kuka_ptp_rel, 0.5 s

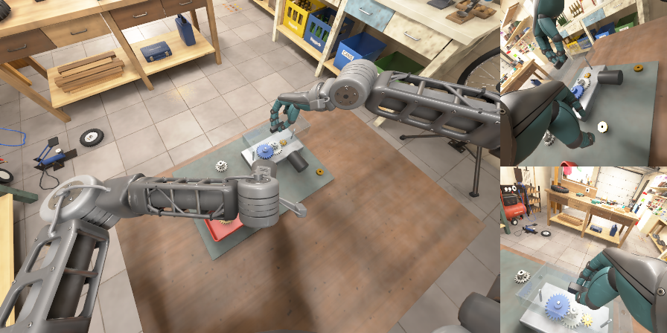R joints 113 55 -113 107 100 -42 32, 556 -142 173, -13 29 -95, 91 41 0, 10, tips 15 35 124, 23 60 125, 7 60 125, -10 43 56. L joints 75 16 -82 122 42 -96 81, 393 -79 105, 0 0 -100, -96 29 0, 21, tips 15 -22 125, 15 -72 126, 7 -44 74, -10 -41 66. Torso joints 367. Base. Head -8 64. Camera 222 -8 591, 44 -6 -90, -13 -99 0

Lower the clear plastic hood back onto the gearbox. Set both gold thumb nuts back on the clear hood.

R: PTP_REL {A1 -2.15, A2 -0.57, A3 -2.57, A4 0.48, A5 -3.28, A6 4.04, A7 1.50}
R: GRIP(0.0)
